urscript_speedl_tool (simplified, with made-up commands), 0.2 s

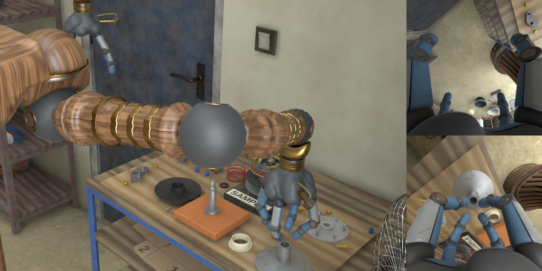R 220 787 1117, -1 100 0, -87 0 50, 38, tips 0 -31 176, 27 0 176, 0 27 176, -27 0 176. L -387 587 1787, 0 100 0, 87 0 -50, 195, tips 0 110 179, 110 0 179, 0 -110 179, -110 0 179. Camera 900, 1 43 90, 100 -2 0

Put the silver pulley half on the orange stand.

right: speedl(in_tool([0.010, -0.028, 0.055, 0.00, 0.00, 0.00]), a=5)
right: rq_move(223)
right: set_thumb([0.000, 0.070, -0.034])
right: set_index([-0.100, 0.000, -0.047])
right: set_middle([0.000, -0.099, -0.047])
right: set_ring([0.099, 0.000, -0.047])
left: speedl(in_tool([-0.001, 0.005, -0.001, 0.00, 0.00, 0.00]), a=5)
left: rq_move(0)
left: set_thumb([0.000, 0.000, 0.000])
left: set_index([0.000, 0.000, 0.000])
left: set_middle([0.000, 0.000, 0.000])
left: set_ring([0.000, 0.000, 0.000])
